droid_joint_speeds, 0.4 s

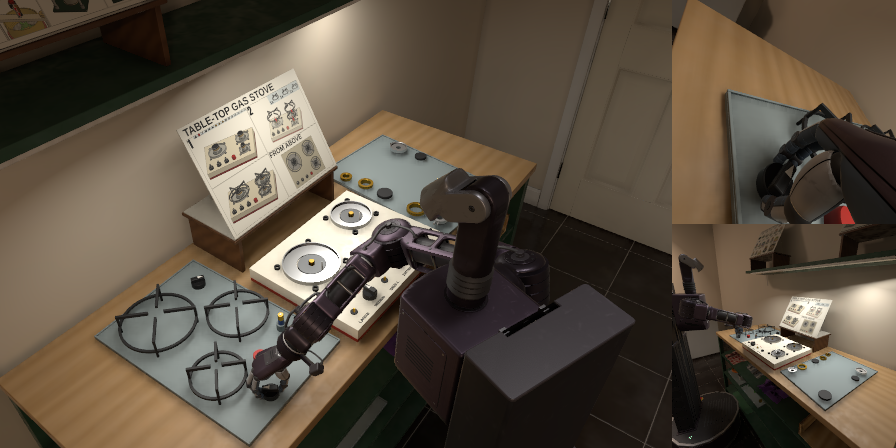R joints 72 -5 -103 103 42 -57 51, 313 238 823, 0 0 -100, 34 94 0, 29, tips 13 19 104, 20 60 105, 5 60 105, -8 34 53, -17 33 48. Torso joints 631. Base. Camera -372 504 1873, 65 -41 -64, -53 -85 0

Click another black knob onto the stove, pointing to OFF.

[0.05, 0.15, 0.17, 0.23, 0.08, -0.19, -0.01, 0.83, 0.000, 0.000, 0.000, 0.000, -0.003, -0.001, 0.000, -0.003, 0.000, 0.000, 0.000, -0.006, 0.000, 0.000, -0.006, -0.003, 0.000, 0.000, 0.000]
